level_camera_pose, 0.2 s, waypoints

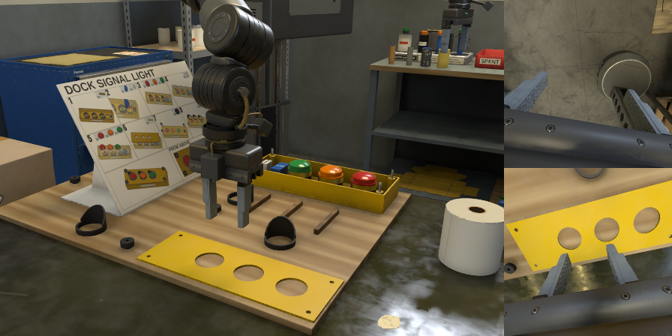R -41 345 717, 1 100 0, 85 -1 -52, 52. L 653 175 1601, 0 100 0, -75 0 -66, 110. Base. Camera 458, 0 34 94, 100 0 0
R490586429501600500585499448052 L663544650500600500425500434110 B500500500

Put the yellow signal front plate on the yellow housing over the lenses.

R490589429500600500585500448052
